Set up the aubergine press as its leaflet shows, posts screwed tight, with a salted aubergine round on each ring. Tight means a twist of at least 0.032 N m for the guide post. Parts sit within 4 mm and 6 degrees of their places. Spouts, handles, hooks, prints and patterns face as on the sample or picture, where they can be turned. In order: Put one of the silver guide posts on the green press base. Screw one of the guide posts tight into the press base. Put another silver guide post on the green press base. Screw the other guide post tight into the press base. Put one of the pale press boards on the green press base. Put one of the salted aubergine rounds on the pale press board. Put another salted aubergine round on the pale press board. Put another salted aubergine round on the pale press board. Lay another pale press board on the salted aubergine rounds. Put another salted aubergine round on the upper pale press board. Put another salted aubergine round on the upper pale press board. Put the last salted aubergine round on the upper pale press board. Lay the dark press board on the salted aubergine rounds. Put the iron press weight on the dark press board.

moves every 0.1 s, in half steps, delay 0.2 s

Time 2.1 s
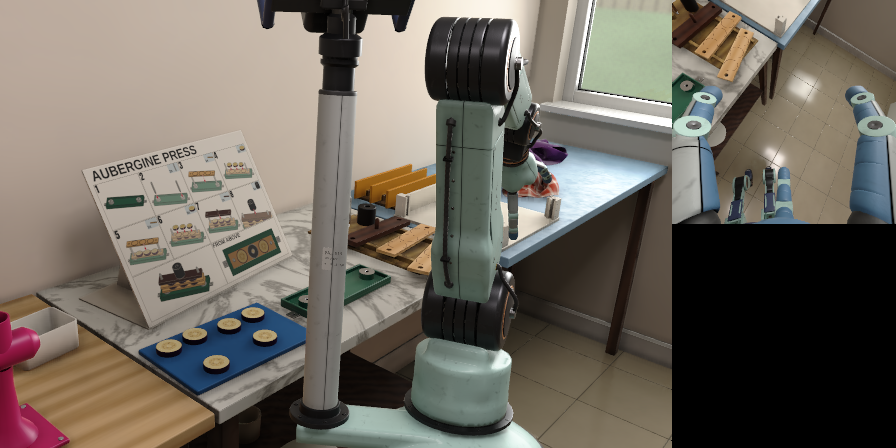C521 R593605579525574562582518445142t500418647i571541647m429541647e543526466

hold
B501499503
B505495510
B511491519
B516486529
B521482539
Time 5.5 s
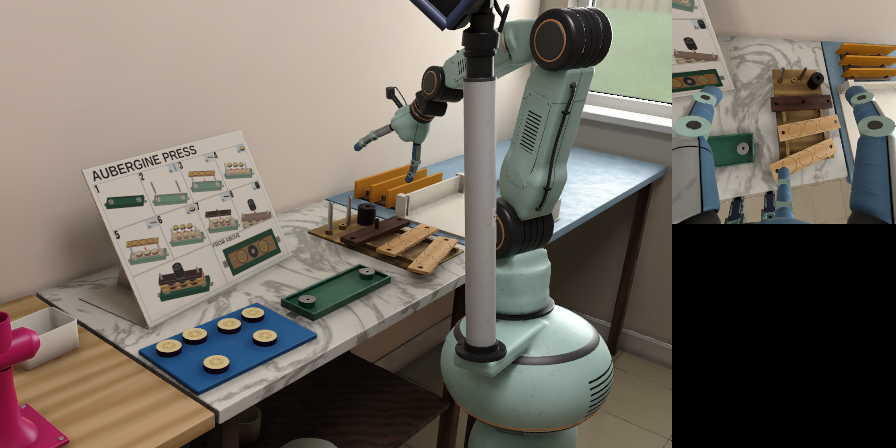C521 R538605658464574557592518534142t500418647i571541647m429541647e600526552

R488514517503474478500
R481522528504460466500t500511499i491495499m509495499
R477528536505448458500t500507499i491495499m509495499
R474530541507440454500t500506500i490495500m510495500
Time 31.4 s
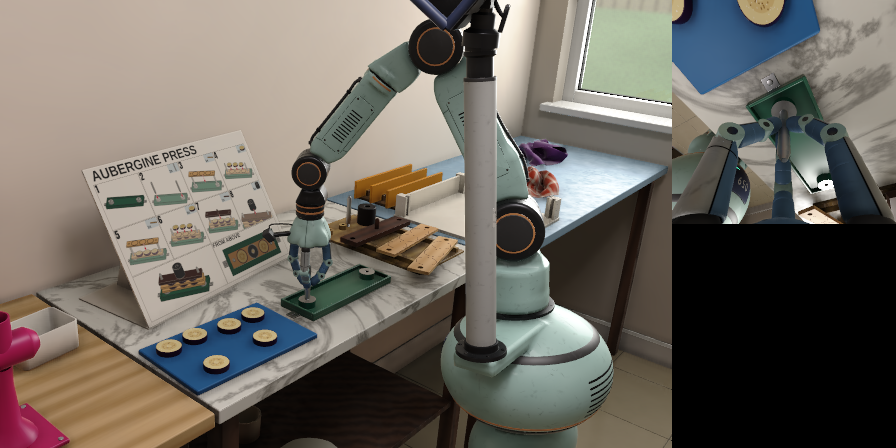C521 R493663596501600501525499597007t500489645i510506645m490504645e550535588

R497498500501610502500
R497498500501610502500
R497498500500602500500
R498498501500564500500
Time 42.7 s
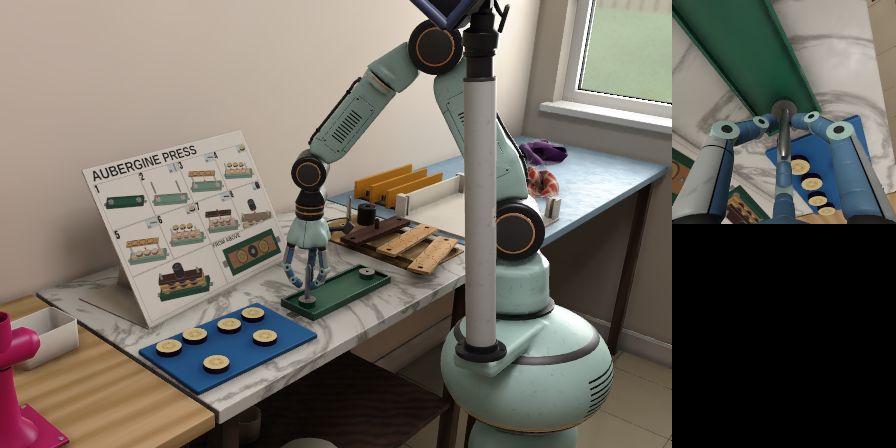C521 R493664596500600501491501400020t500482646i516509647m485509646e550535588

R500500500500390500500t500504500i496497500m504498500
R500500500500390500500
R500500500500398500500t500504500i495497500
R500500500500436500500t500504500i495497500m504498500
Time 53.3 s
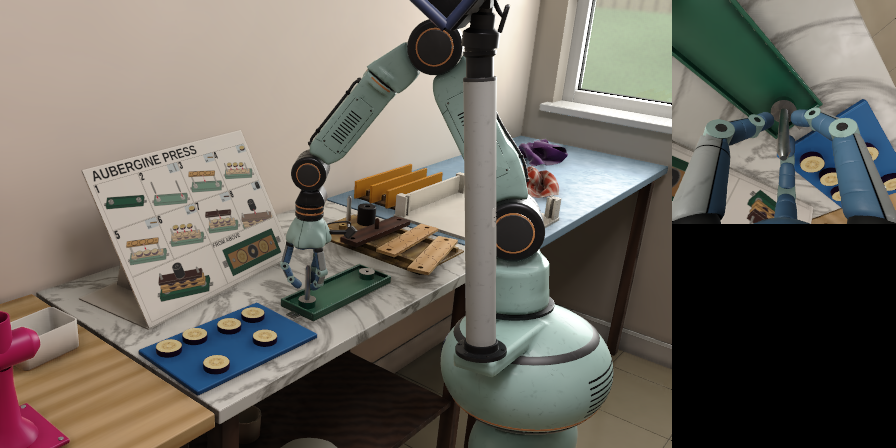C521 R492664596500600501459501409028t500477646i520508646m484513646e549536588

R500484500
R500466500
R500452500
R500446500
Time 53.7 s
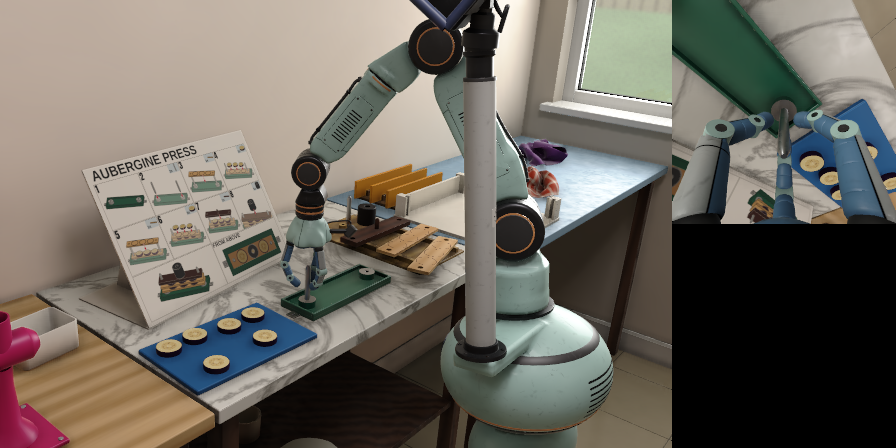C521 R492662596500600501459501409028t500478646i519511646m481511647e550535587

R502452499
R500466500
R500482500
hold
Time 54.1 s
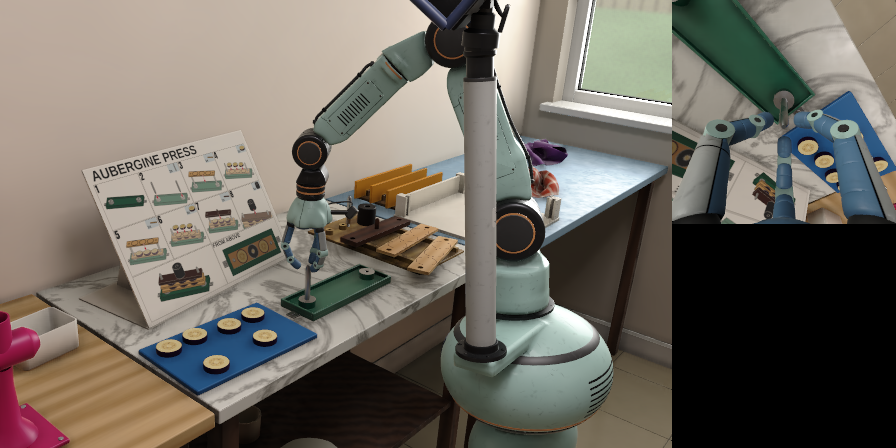C521 R493652596500600501459501409028t500478646i519511646m481511647e558531586

hold
hold
R504492522504506505500
R510482545507514512500
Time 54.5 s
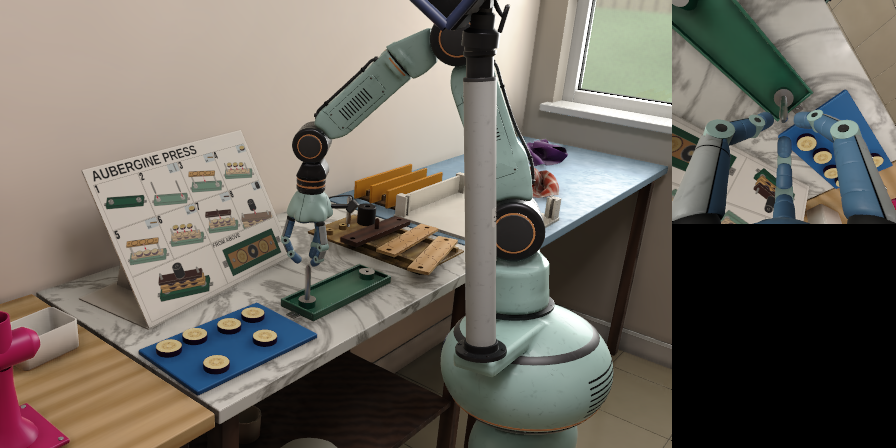C521 R493649596500600501459501409028t500478646i519511646m481511647e559531586

R518484572510524520500
R524492590512530526500
R525496600515534529500
R525500604512534529500
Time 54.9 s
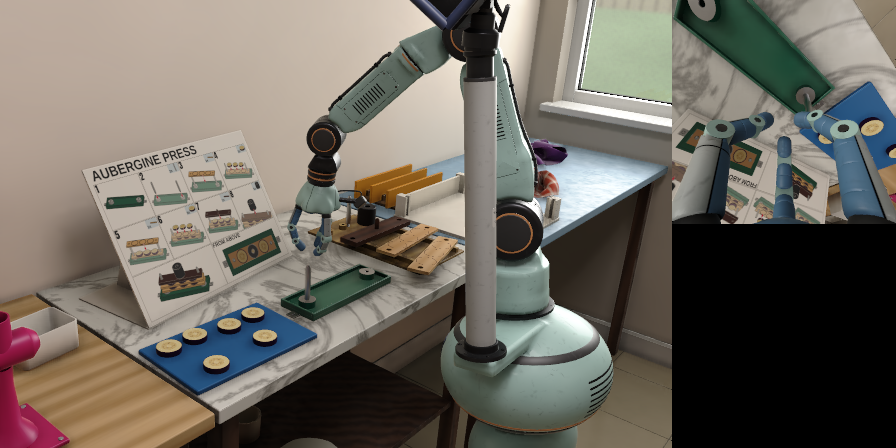C521 R495647608489599507447500415028t500478646i519511646m481511647e565529586

R524500603510534525500
R524500606508534519500
R524500606505534516500
R523502604503534513500
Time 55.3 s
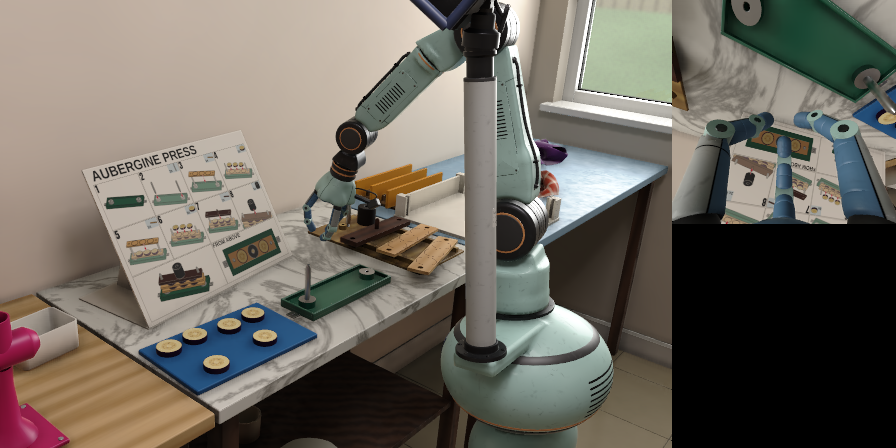C521 R500646631473594519428493431028t500478646i519511646m481511647e572527587

R523500604500534510500
R522500607499534508500
R522500607498534507500
R522500607495534504500
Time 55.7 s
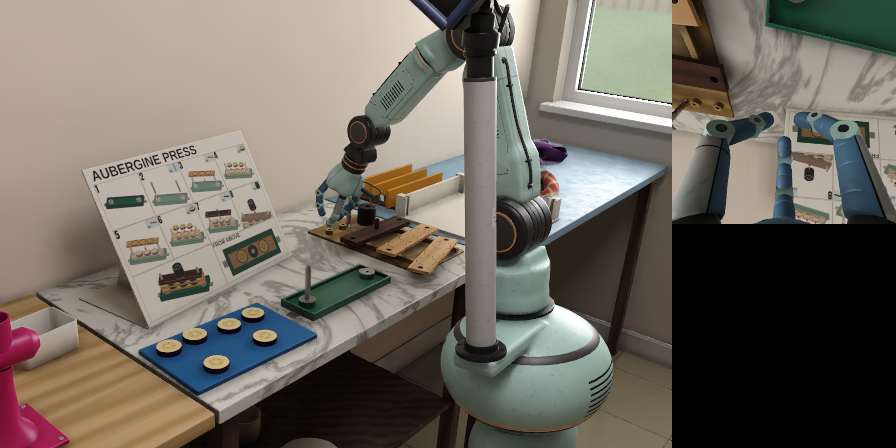C521 R505646654470592527414486451028t500478646i519511646m481511647e570529593

R523500604493532501500
R521500605490532500500
R521500605485534497500
R520500604481534495500
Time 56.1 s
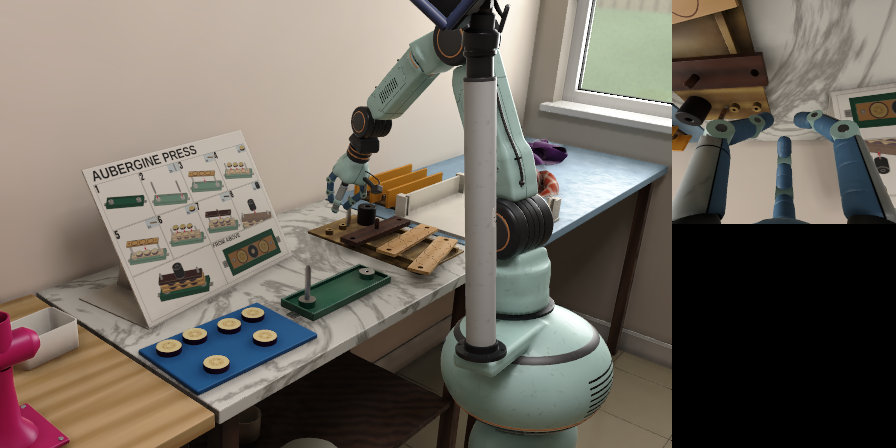C521 R511646678475592529405482475028t500478646i519511646m481511647e566533603

R520500606477532490500
R518500608473532488500
R518504605473532485500
R518508598475530484500
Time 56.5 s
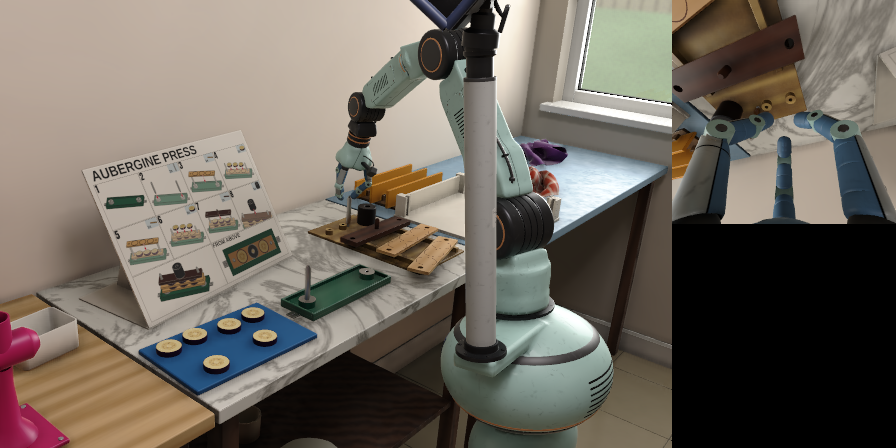C521 R516646701487598518401486503028t500478646i519511646m481511647e561542619

R512514574480524488500
R507518545488514491500
R504512522496508495500
hold
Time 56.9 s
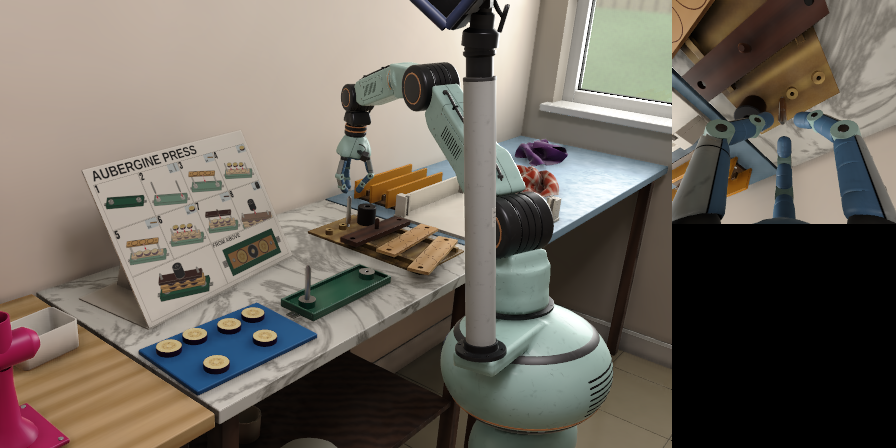C521 R520649719499600501403499525028t500478646i519511646m481511647e556563640

hold
hold
hold
R494518499
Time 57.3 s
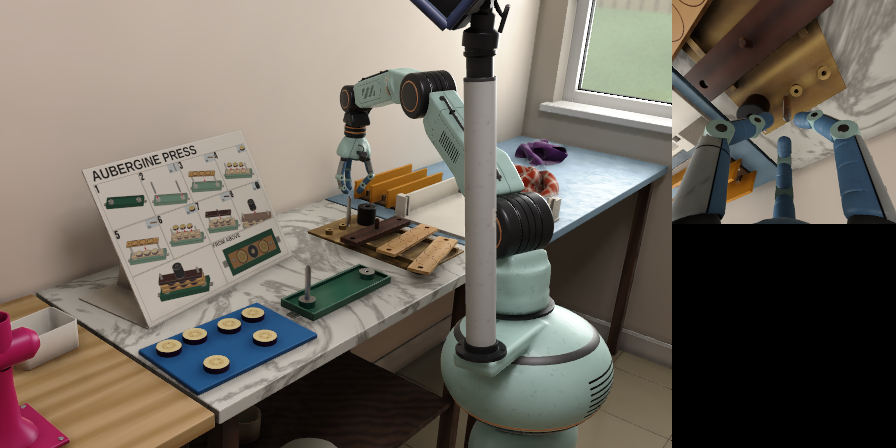C521 R520650721500600501404500527028t500478646i519511646m481511647e555568643

R493536498
R494548499
R497550500
R500546500
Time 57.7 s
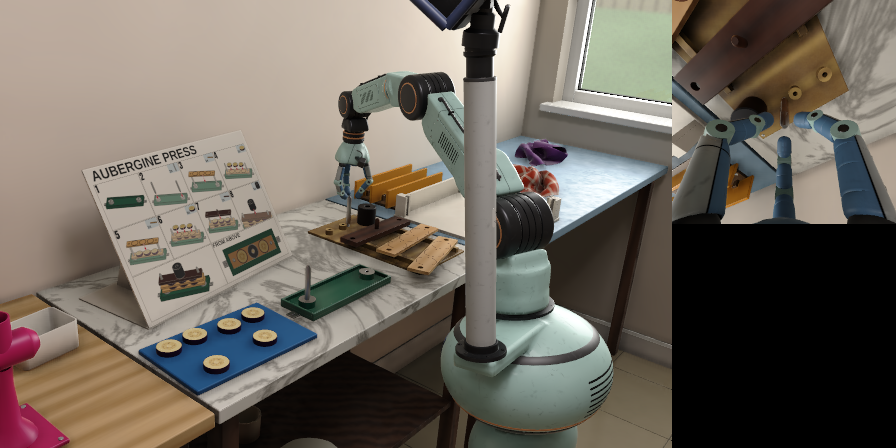C521 R519655721500600501404500527028t500478646i519511646m481511647e554569644

R500538500500500500500
R500522500
R500506500
hold
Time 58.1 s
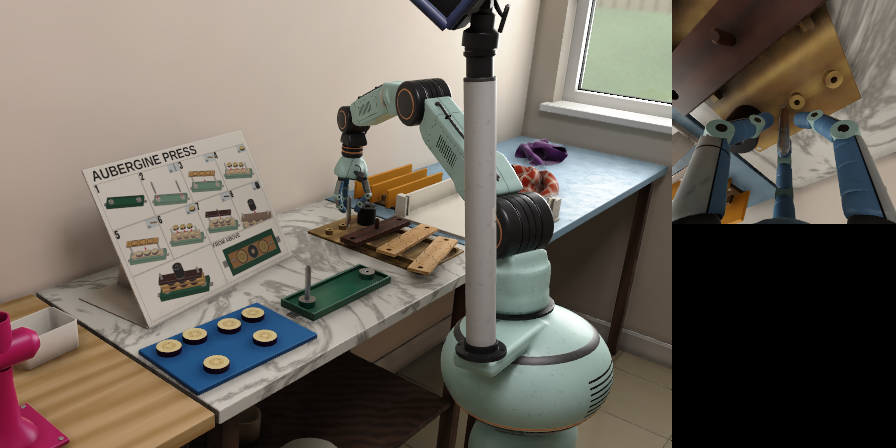C521 R519664721500600500404500527028t500478646i519511646m481511647e553573645

Rt500504501i496498501m505497500
hold
Rt500505500i496498500m505497499
Rt500506500i495497500m505497500
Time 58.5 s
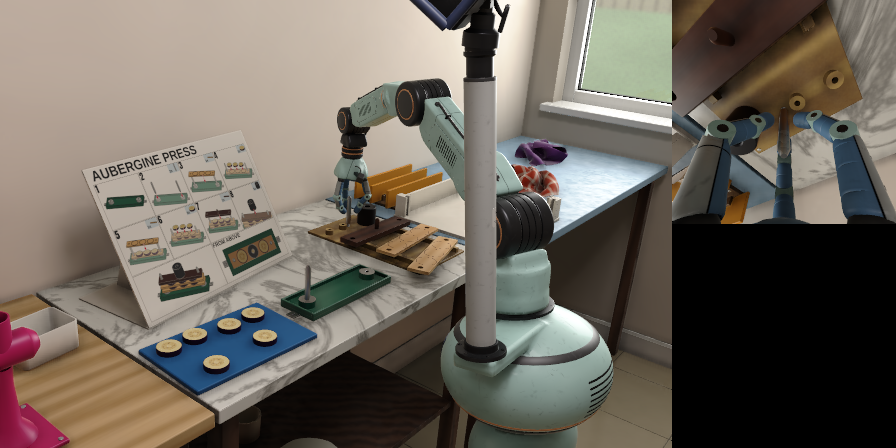C521 R519664721500600501404500527024t500480647i518510647m483510647e553573646

Rt500506500i495497500m505497500
Rt500506500i495497500m504497500
Rt500502499i497499499m503498499
Rt500508496i490495494m510494494
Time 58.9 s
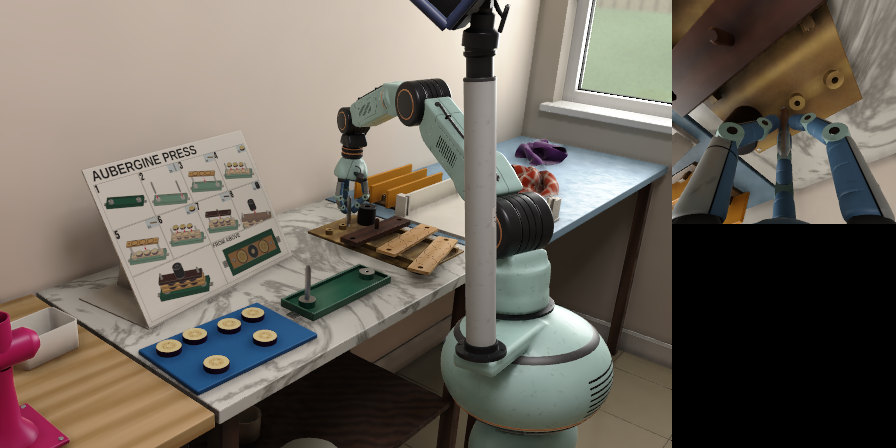C521 R519664721500600501404500527011t500486647i512507647m489507647e553573646

Rt500513493i484491489m517490489
Rt500515491i481489487m519489486
Rt500515492m519489487
Rt500515492
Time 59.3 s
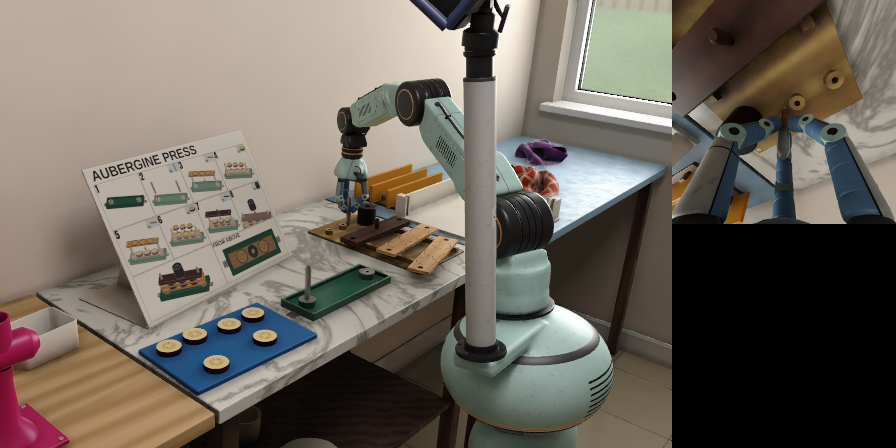C521 R519665721500600501404500527007t500488646i510506646m490506646e553573646

hold
hold
R500482500
R500462497500496500500
R502450480500484500500
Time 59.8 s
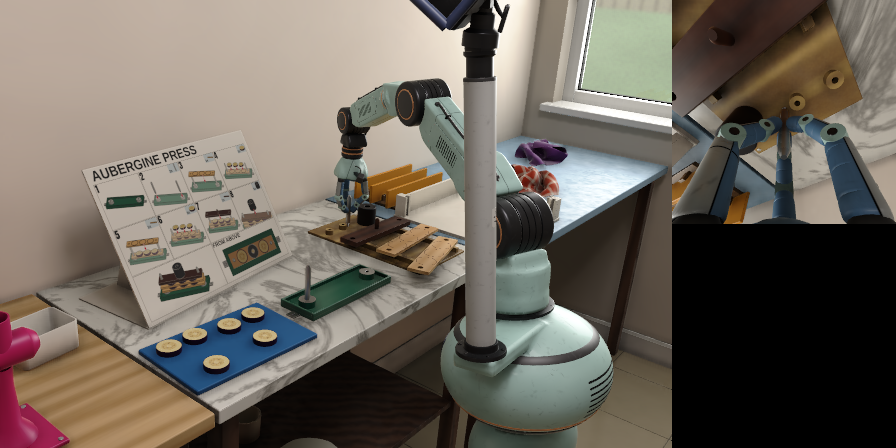C521 R519665721500600501404500527007t500489646i510506646m491506646e553573646

R506448459500468500500
R508456433500446500500
R510472411500428500500
R509486401499420498500
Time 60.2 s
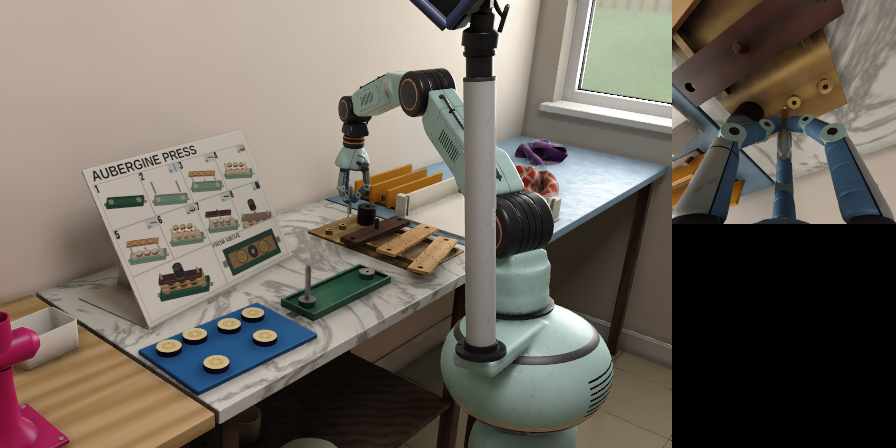C521 R520655716500600501401500515007t500489646i510506646m491506646e555565641

R510494399499418498500
R510498399499418498500
R513498399499418498500
R513500399500416500500
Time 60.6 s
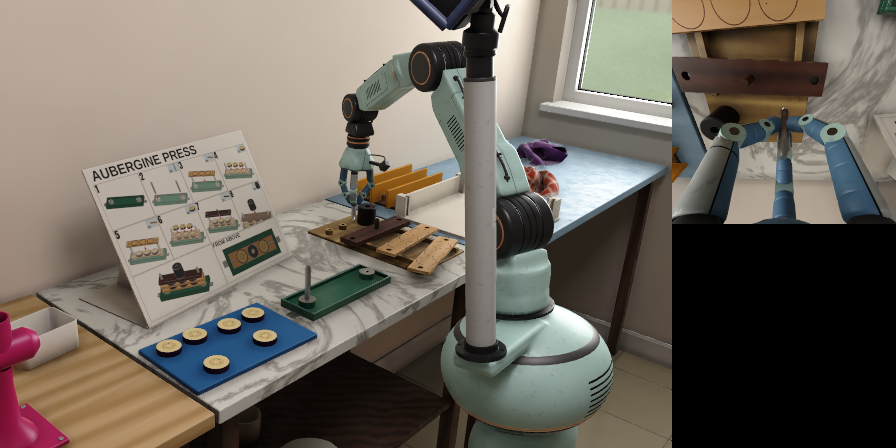C521 R521651695500600501410501457007t500489646i510506646m491506646e558549626

R512500402498418501500
R511500400497418500500
R511500400499420498500
R511500400499418498500
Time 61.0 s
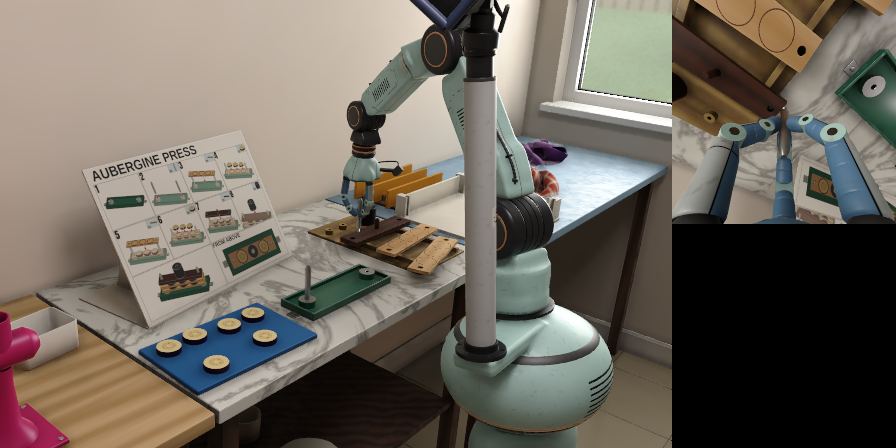C521 R524651673500600501452501412007t500489646i510506646m491506646e562538612

R511502400499418498500
R510510406500422500500
R511518413498428501500
R508524435497446500500
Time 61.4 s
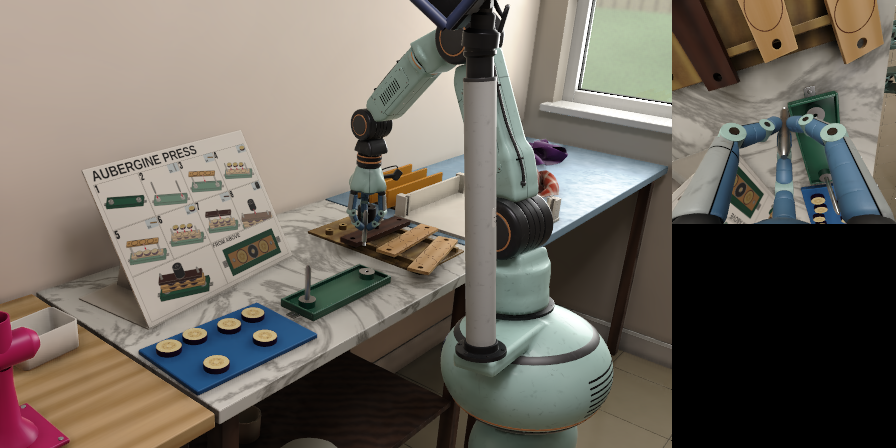C521 R526651651500600501513501401007t500489646i510506646m491506646e568531599

R505526464499470498500
R501516484499486498500
hold
hold
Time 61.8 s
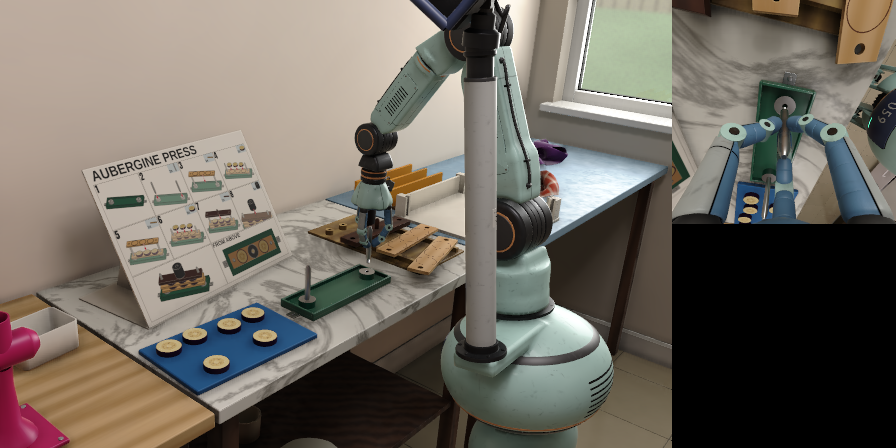C521 R528656636500600501551501414007t500489646i510506646m491506646e570529594

hold
hold
R498508501
R497516500
R497516500
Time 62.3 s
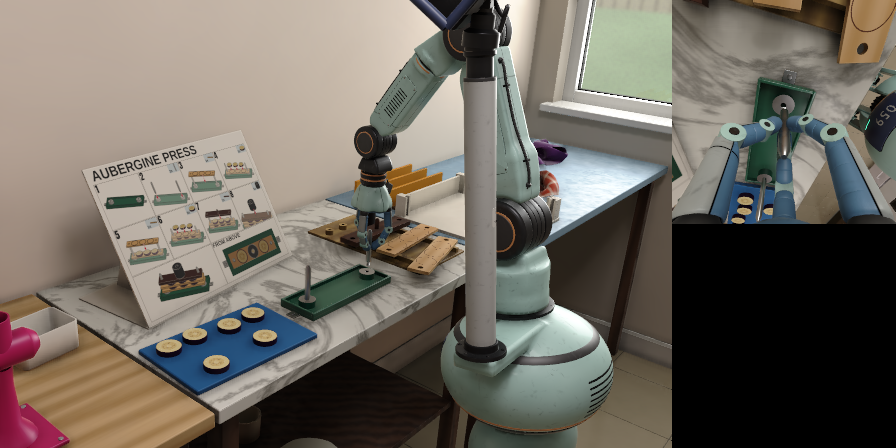C521 R528657636501600500553500415007t500489646i510506646m491506646e569529594

R499512498
R500510500
R500508500
R500508500
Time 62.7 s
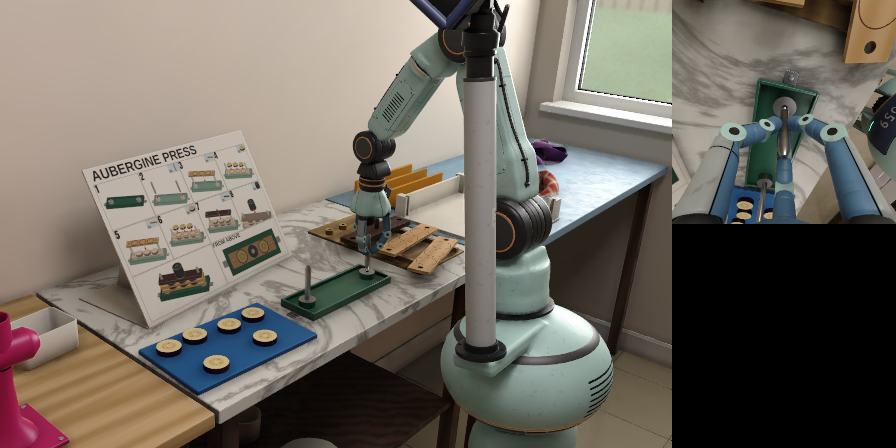C521 R527660636501600500553500415007t500489646i510506646m491506646e567530596

R500506500
R501504502
R501504502
hold
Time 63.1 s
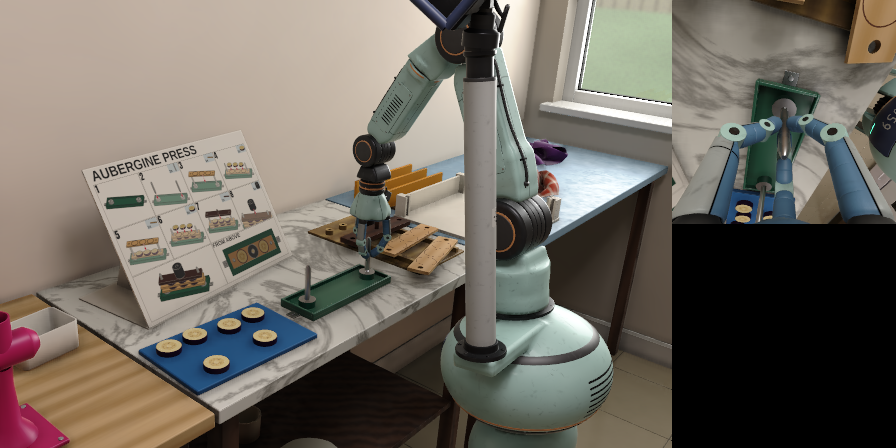C521 R528662636501600500553500415007t500489646i510506646m491506646e566531597

hold
R500504500500546500500
R500504500500594500500
R500502500500608500500
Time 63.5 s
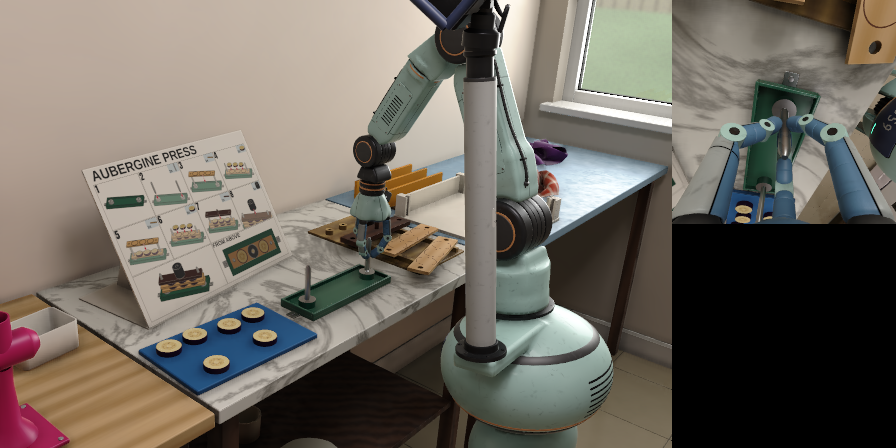C521 R528662636500600500549500413006t500489646i510506646m491506646e566531597

R500504500500610500500
R500504500500610500500
R500502500500610500500
R500504500500610500500
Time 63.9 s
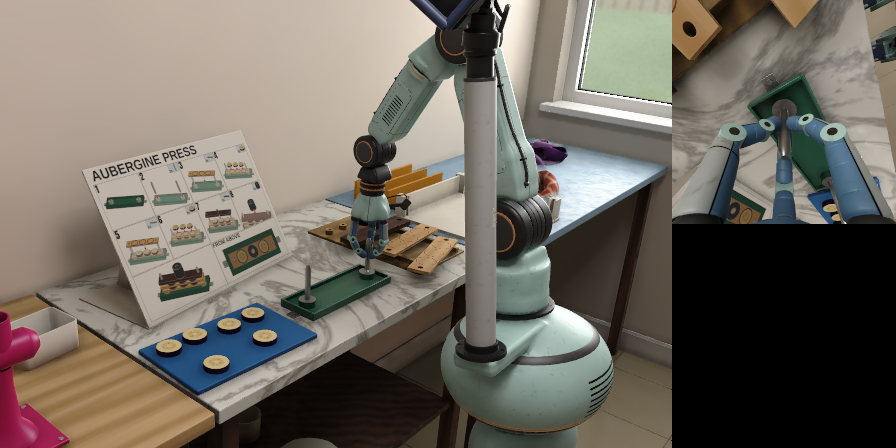C521 R528662636500600501471501404006t500489646i510506646m491506646e566531597

R500504500500610500500
R500502500500610500500
R500504500498610501500
R499504498498610501500
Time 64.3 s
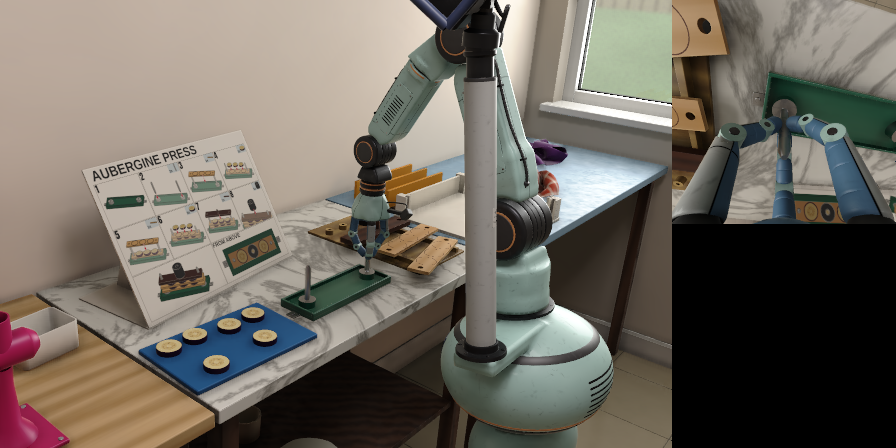C521 R528662636500600501409501457006t500489646i510506646m491506646e566531597

R499502498500612500500
R500502500500612500500
R500504500500610500500
R497504500498610501500
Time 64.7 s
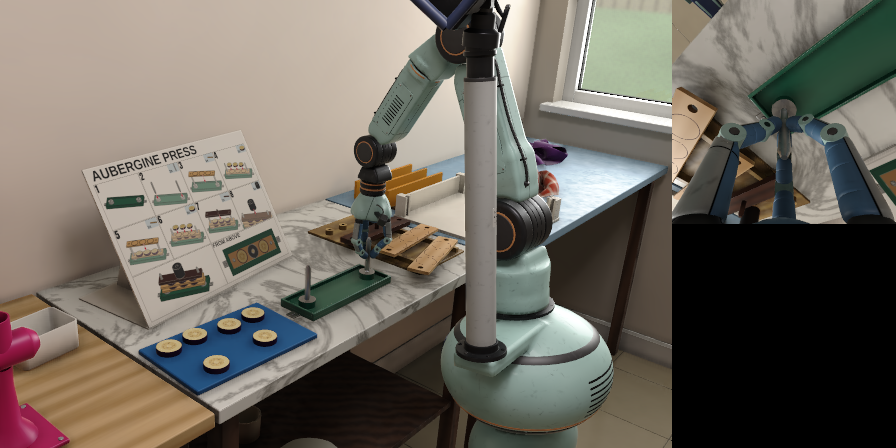C521 R528662636500600501408500538006t500489646i510506646m491506646e566531597

R497502500498610501500
R498502501500610500500
R498504501500610500500
R498504501500610500500
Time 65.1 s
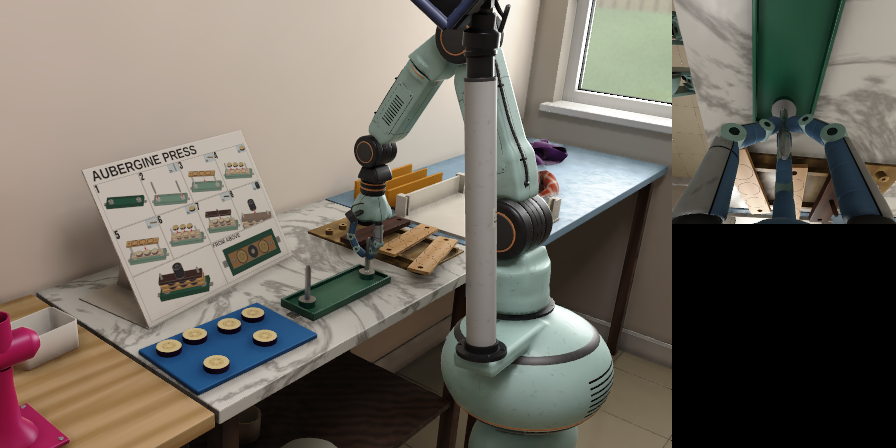C521 R528662636500600501466500594006t500489646i510506646m491506646e566531597

R498502501500610500500
R498502501500610500500
R498504501500610500500
R498504501500610500500
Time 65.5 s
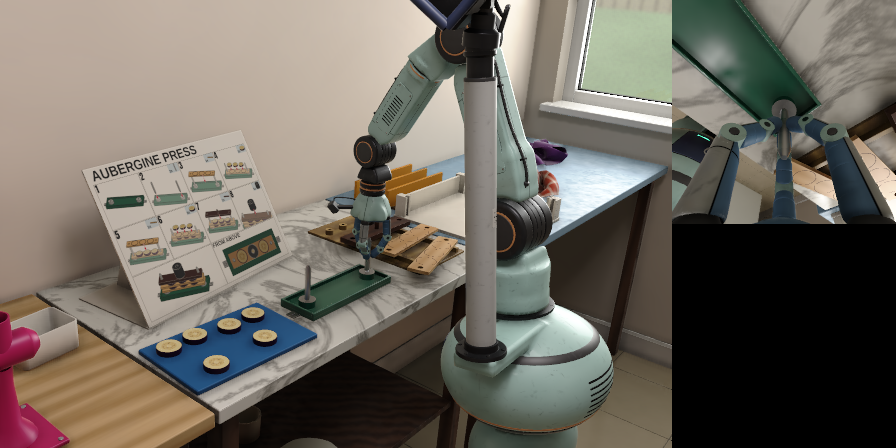C521 R528662636500600501547499588006t500489646i510506646m491506646e566531597

R498502501500608500500
R498502501500610500500
R498504501500612500500i483489489
R500504500500610500500
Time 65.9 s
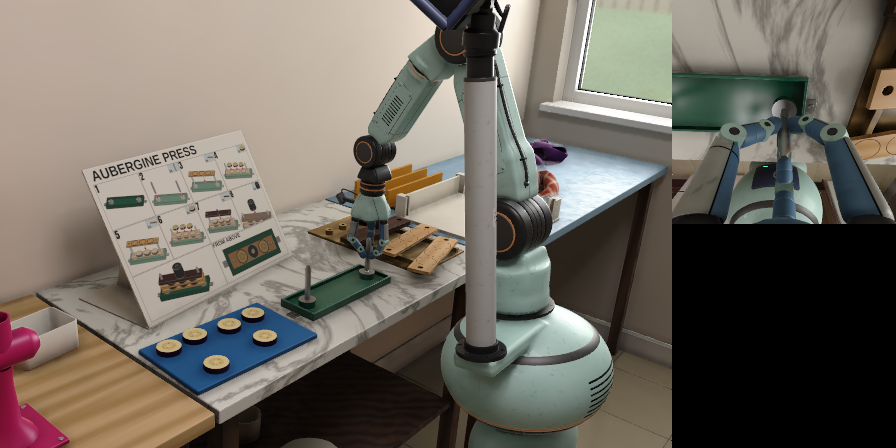C521 R528662636500600500597500525006t500489646i510506646m491506646e566531598

R500502500500602500500
R498502501500564500500
R500504500500524500500
hold
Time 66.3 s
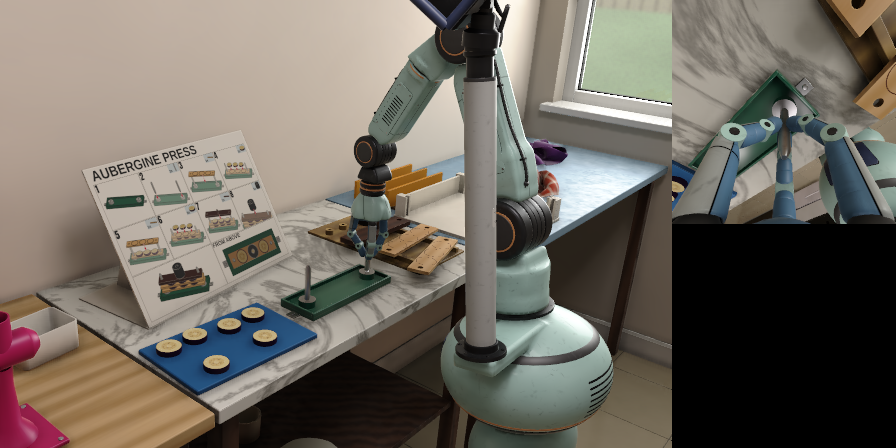C521 R528662636500600500587500451006t500489646i510506646m491506646e566531598

hold
Rt500511494i486492492m514492491
Rt500504498i495497497m505497497
Rt500499500i501500500m499500500
Rt500497500i503501500m497501500
Rt500496500i504502500m496502500
hold
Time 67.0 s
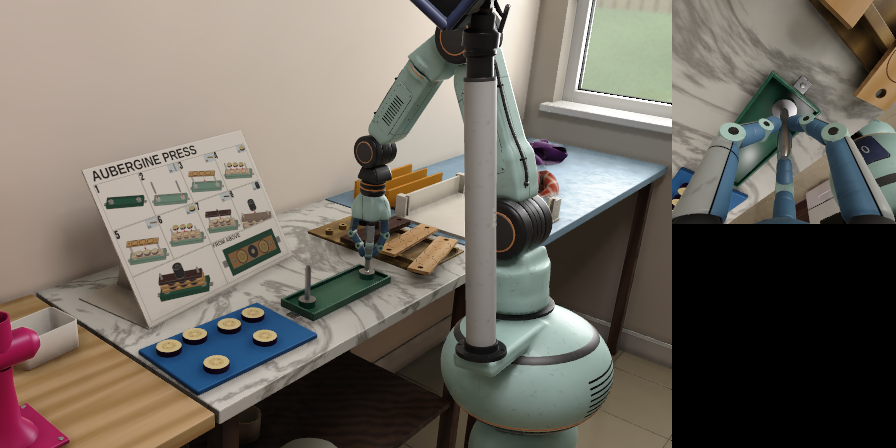C521 R528662636500600500585500447009t500488646i512506646m490507646e566531598

Rt500498500i501501500
Rt500498500i501501500m498501500
R500500500500492500500
R498500501502454499500i501501501
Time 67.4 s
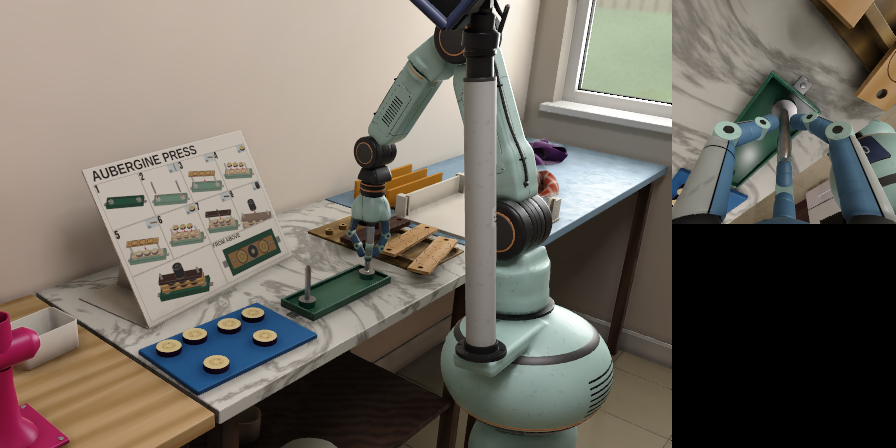C521 R528663636500600500585500447016t500484646i515508646m486508646e566531598

R498500501502414499500m499500501
R500500500500394500500
R500500500500390500500t500499501
R500500500500390500500
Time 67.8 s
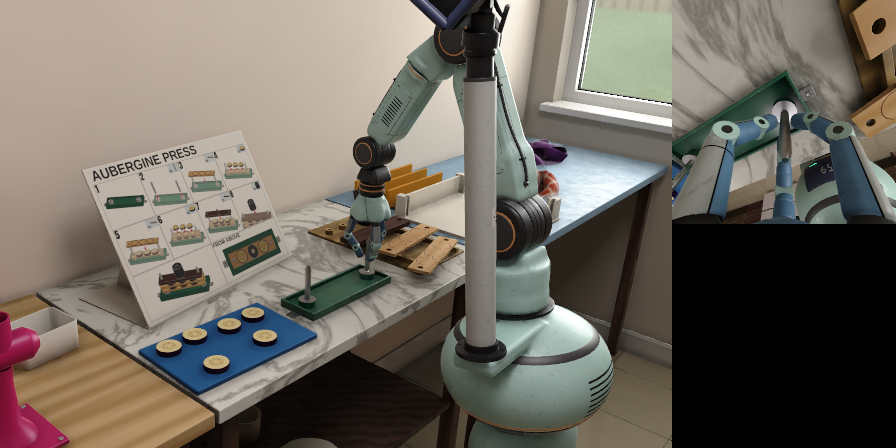C521 R527663636500600501599500489019t500483646i516509647m485509646e565531598

R500500500500392500500
R500500500500392500500
R500500500500390500500
R500500500500390500500
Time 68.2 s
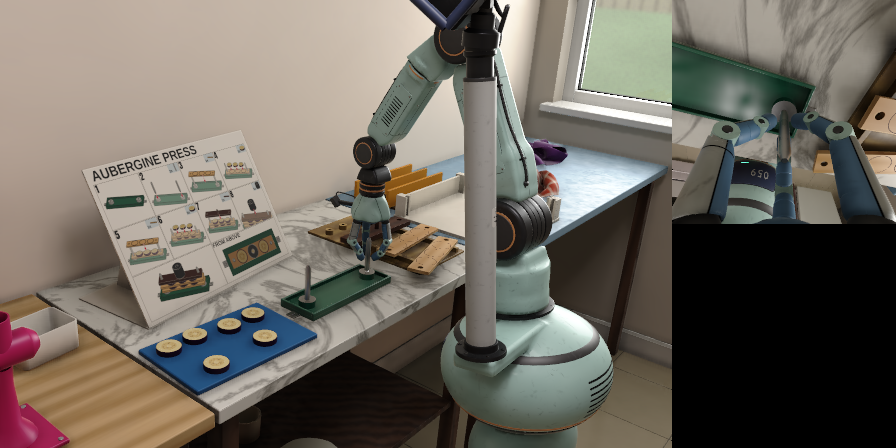C521 R528663636500600501575499566020t500482647i516509647m485509647e566531598

R500500500500392500500
R500500500500390500500
R500500500500390500500
R500500500500390500500
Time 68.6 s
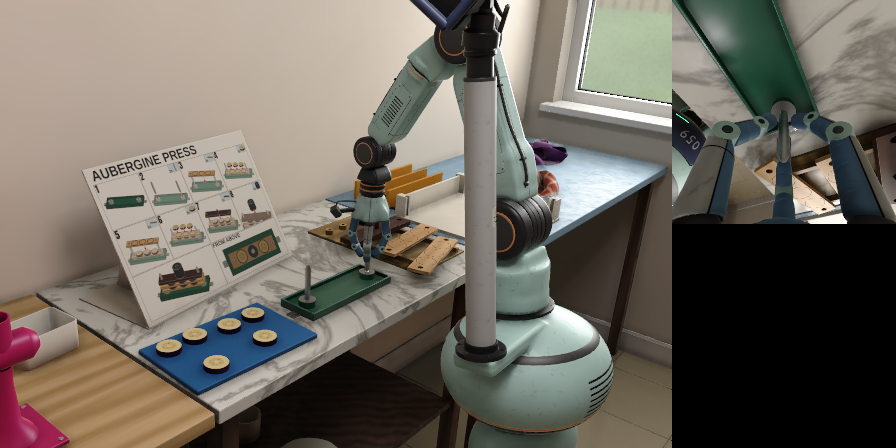C521 R527663636500600501501499600020t500482647i516509647m485509647e566531598

R501500502499390498500
R501500502500390500500
R500500500500392500500
R500500500500392500500
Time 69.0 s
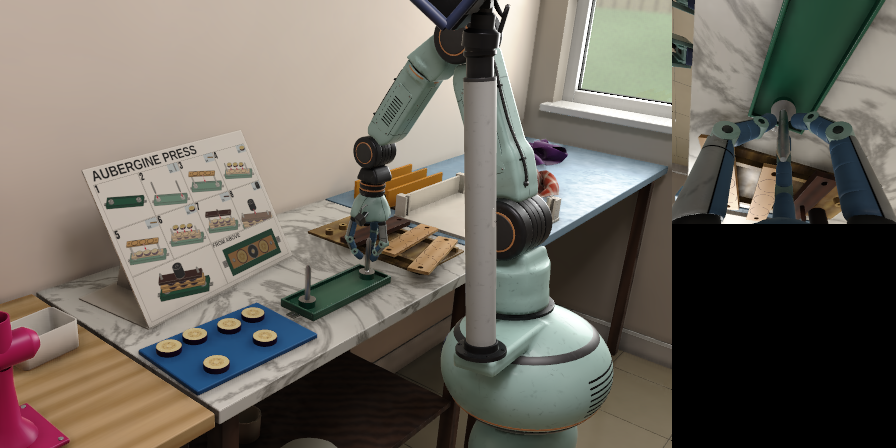C521 R528663636500600500426500568020t500482647i516509647m485509647e566531598

R500500500500390500500
R500500500500392500500
R500500500500392500500
R500500500502390499500
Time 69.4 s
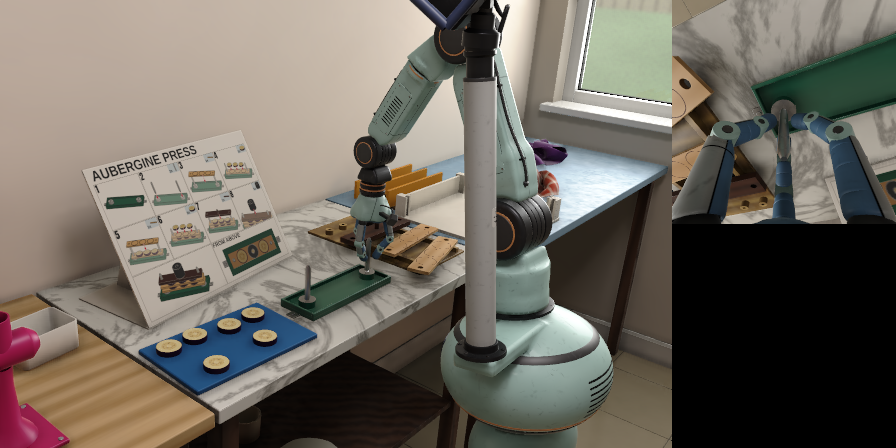C521 R528663636500600500400500491020t500482647i516509647m485509647e566531598

R500500500502390499500
R500500500500390500500
R500500500500392500500
R500500500500392500500
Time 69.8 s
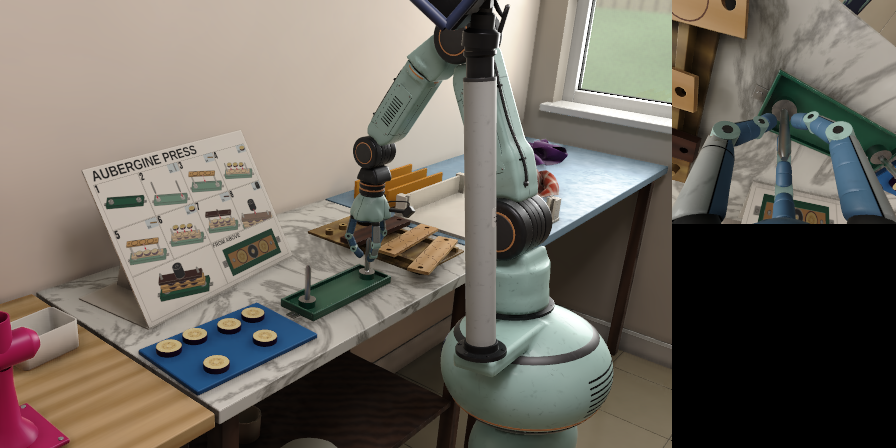C521 R528663636500600501440501420020t500482647i516509647m485509647e566531598

R499500498500390500500t500506500i495497500m505497500
R500500500500390500500
R500500500500398500500t500506500i495497500m505497500
R500500500500436500500t500503498i496498498m503498498
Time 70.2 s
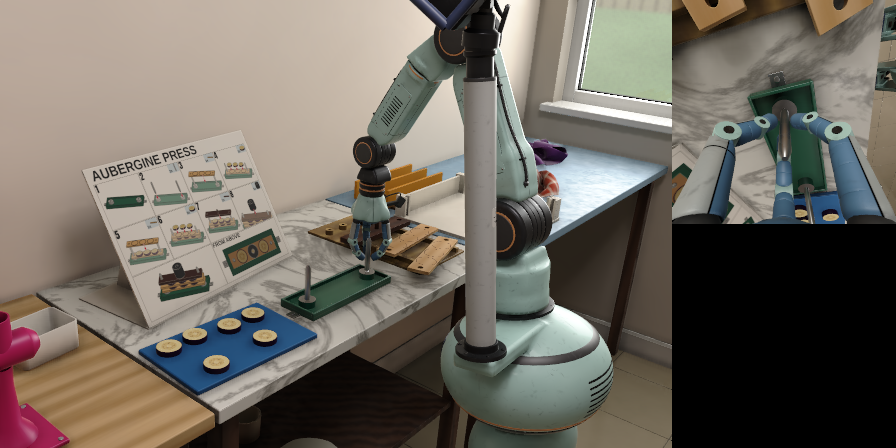C521 R527663636500600501518500402015t500485647i514508647m486508647e566531598

R500500500500488500500t500507496i490495494m509495494
R500500500500544500500t500512493i484490489m516491490
R500500500500588500500t500515492i481489487m519490488
R500498500500606500500i481489487m519490488
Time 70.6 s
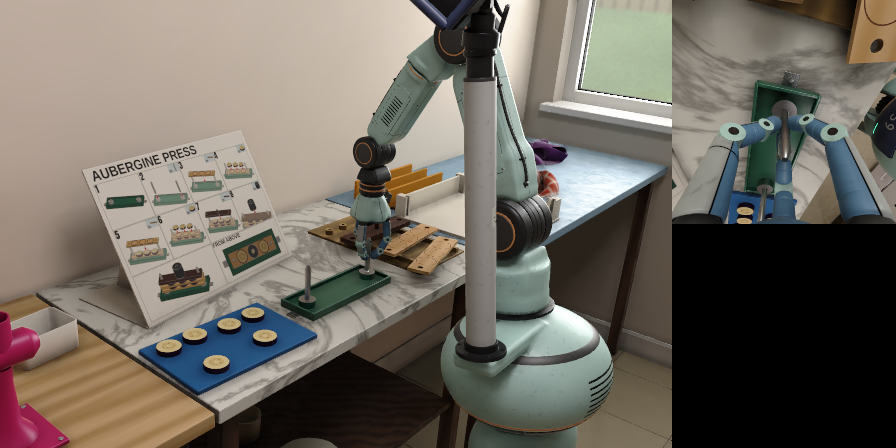C521 R528663636500600500548500412008t500488646i511506646m490506646e565531598

R500498500500610500500
R500498500500610500500
R500498500500608500500
R500498500500610500500
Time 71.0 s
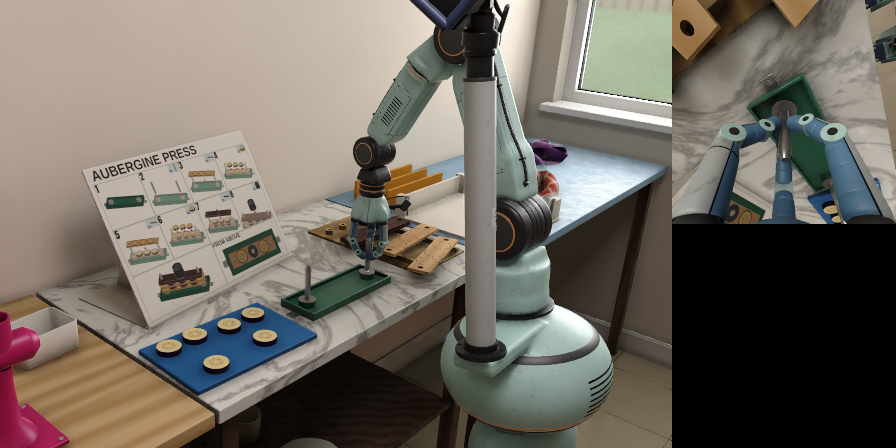C521 R528663636500600500471500404007t500489646i511506646m491505646e565531598

R500498500500612500500
R499498498500610500500
R499498498500610500500
R499498498500610500500
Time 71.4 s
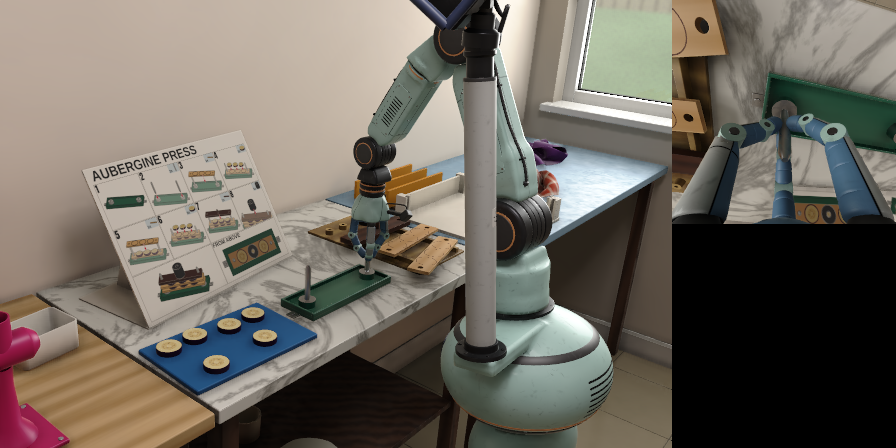C521 R528663636500600500409500457007t500489646i511506646m491505646e565531598

R499498498500610500500
R499498498500610500500
R499498498500608500500
R497498500500608500500
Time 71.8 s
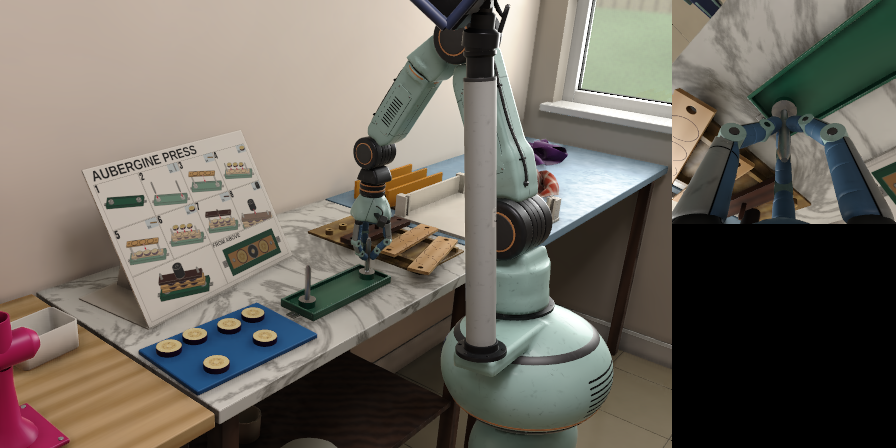C521 R528663636501600501408500539007t500489646i510506646m490505646e565531598

R497498500500610500500
R498498501501610502500
R498498501501610502500
R497498500500610500500
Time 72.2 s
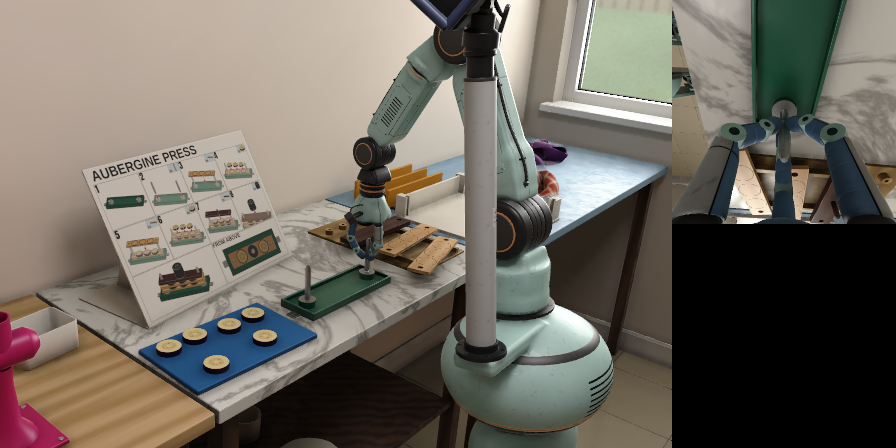C521 R528663636501600500467500594007t500489646i510506646m490505646e565531598

R498498501500610500500
R498498501500610500500
R498498501501608502500
R498498501501610502500
